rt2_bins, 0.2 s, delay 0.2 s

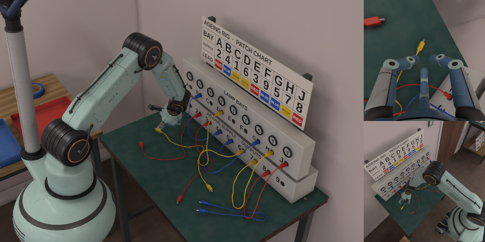R 502 251 833, 5 54 -84, 94 27 23, 25, tips 0 -21 147, 18 10 147, -18 10 147. Base. Camera -317 -1074 2090, 44 64 -63, 82 -57 0

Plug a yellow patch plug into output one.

0 127 132 122 137 124 158 211 128 128 128 128 128 128 128 128 128 128 128 128
